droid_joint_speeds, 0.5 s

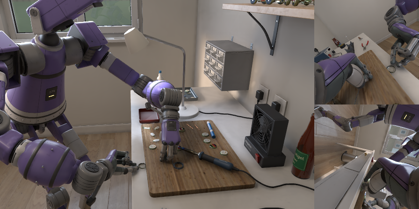R joints 99 32 -98 66 -18 61 -4, 532 2 772, 39 83 -41, -90 43 2, 0, tips 15 36 123, 16 56 124, 6 44 74, -10 40 66. L joints 78 29 -42 83 63 -65 -12, 603 86 790, -3 -12 -99, -71 70 -6, 0, tips 15 -51 116, 25 -47 125, 4 -45 122, -10 -44 56. Torso joints 345. Camera 1049 -498 1316, -58 71 -40, 78 63 -1

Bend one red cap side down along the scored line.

[0.00, 0.00, 0.00, 0.00, 0.00, 0.00, 0.00, 0.96, 0.000, 0.000, 0.000, 0.000, 0.000, 0.000, 0.000, 0.000, 0.000, 0.000, 0.000, 0.000, 0.00, 0.00, 0.00, 0.00, 0.00, 0.00, 0.00, 1.00, -0.004, 0.003, -0.001, 0.003, -0.001, 0.000, 0.000, 0.000, 0.000, 0.000, 0.004, 0.010, 0.000]
